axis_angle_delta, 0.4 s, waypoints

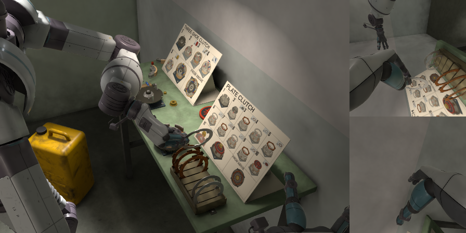R 700 -599 1231, 66 74 11, 74 -62 -24, 119, tips 21 -14 152, 30 130 154, 6 130 155. L 521 -178 1084, 87 10 -48, -12 99 -2, 0, tips 21 -50 152, 26 -64 154, 9 -55 79. Camera 264 -1004 1827, 21 77 -61, 96 -26 0

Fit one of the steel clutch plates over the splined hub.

right position: 0.0 0.0 0.1; thumb: 0.0 0.0 0.0
left position: -0.7 5.5 -2.0; rotation: 0.96 0.03 -0.26 18.4; thumb: 0.5 -3.2 -1.5; index: 0.6 3.1 -1.6; middle: 0.0 0.0 0.0
